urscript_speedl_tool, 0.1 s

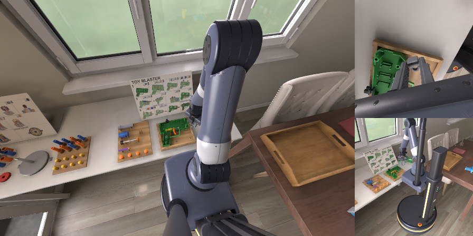R 103 675 375, 1 100 0, 74 -1 -68, 23. Base. Head -13 58. Camera 1519, 0 85 53, 100 0 0

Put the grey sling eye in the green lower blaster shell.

speedl(in_tool([-0.095, -0.139, -0.001, -0.01, -0.02, -1.82]), a=5)
rq_move(225)
set_base([0.000, 0.000, 0.00])
set_head([0.00, 0.00])
